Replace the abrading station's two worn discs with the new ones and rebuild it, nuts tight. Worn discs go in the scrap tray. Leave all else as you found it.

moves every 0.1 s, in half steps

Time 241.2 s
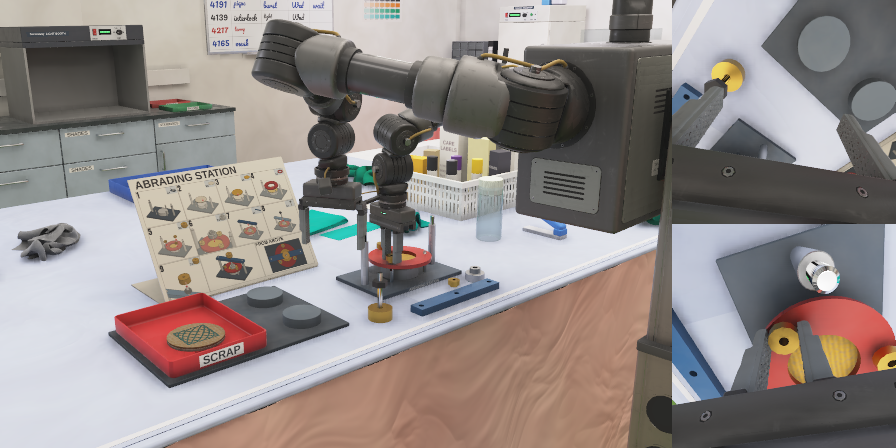C516 R531629638500600500450500587027e586534646 L498606593500600500407500537110e482509540

R500500500500628500500
R500500500500630500500e507516502
R498500501500630500500e502506499
R498500501500628500500e502500499
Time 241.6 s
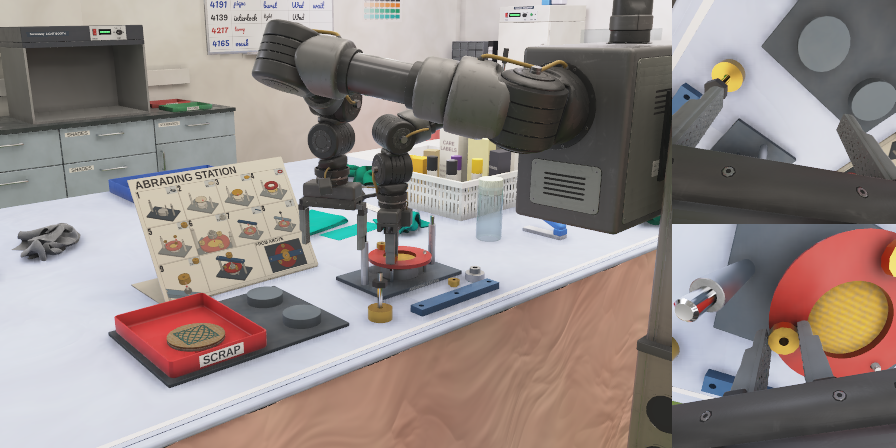C516 R532630638500600500537500593027e587538646 L498605593500600500407500537110e482509540

R498500501500626500500e502498499
R500500503500630500500e503494500
R500500503500630500500e503498500
R500500503500630500500e500500500
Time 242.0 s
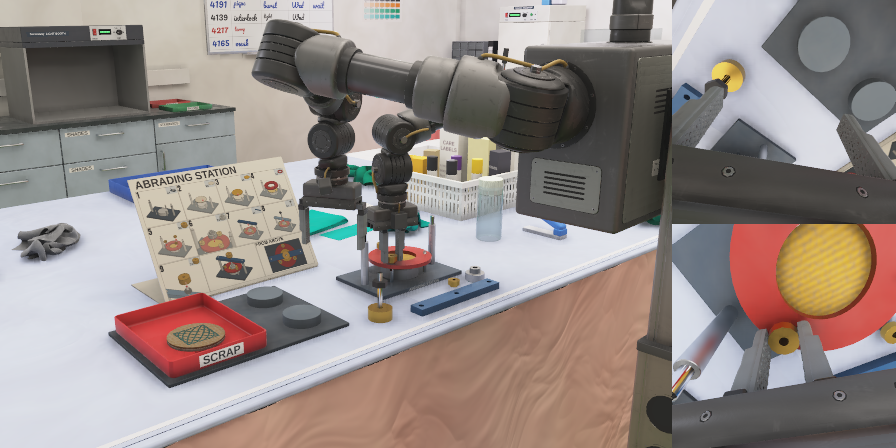C516 R531630638500600500595500530027e587537646 L498605593500600500407500537110e482509540

R500500503501628502500e502500503
R501500502501630502500e501500504
R501500502500628500500e498498501
R501500502500628500500e501502502
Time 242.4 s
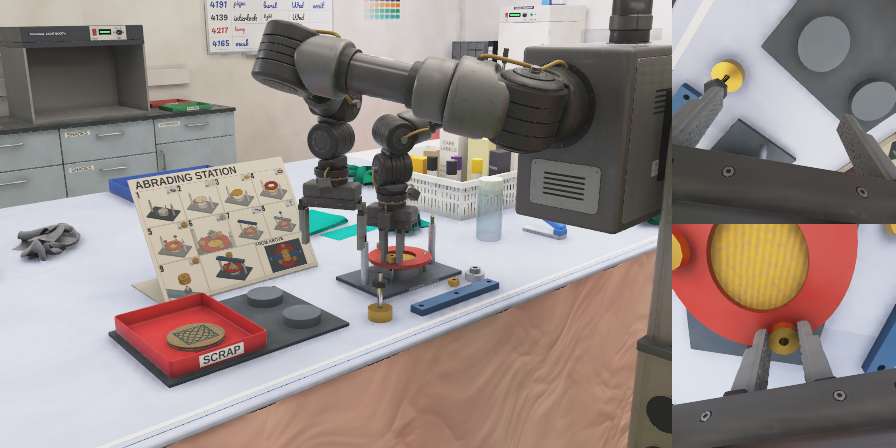C516 R531630638500600500583500444027e587537646 L498606593500600500407500537110e482509540

R501500502500628500500e497502500
R502500503500628500500e498500501
R502500503502628499500e498494497
R502500503502628499500e502500499
